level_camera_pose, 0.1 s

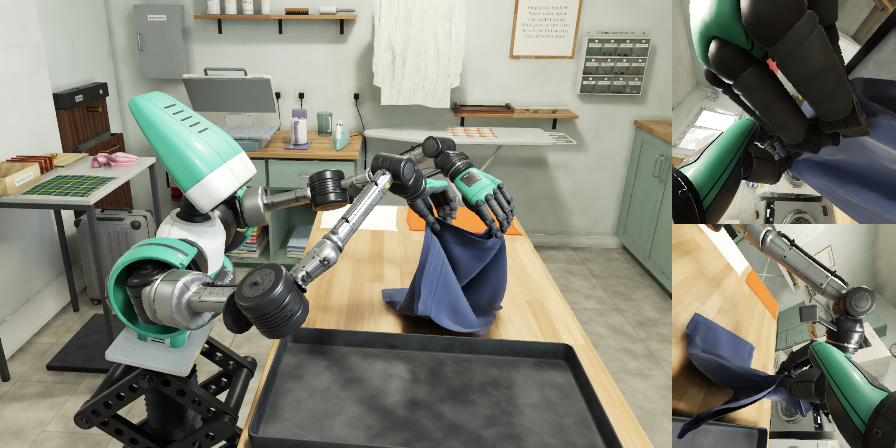R 210 439 1099, 44 90 4, 32 -20 93, 0, tips 15 50 123, 22 62 126, 4 60 126, -13 54 122, -28 56 109. L 337 442 1092, 54 83 -13, -13 24 96, 0, tips 17 -45 122, 21 -58 127, 4 -53 126, -13 -47 122, -28 -49 109. Base. Camera 879, 0 37 93, 100 0 0
R553610525544590504532480593000t500500500i500500500m500500500r500500500l500500500 L584610523554583487487524596000t500500500i500500500m500500500r500500500l500500500 B500500500

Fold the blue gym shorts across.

R552610525t504528485i498481493m501490495 L584610523555583487487524596000t502476488i498524490m501509495 B500490500
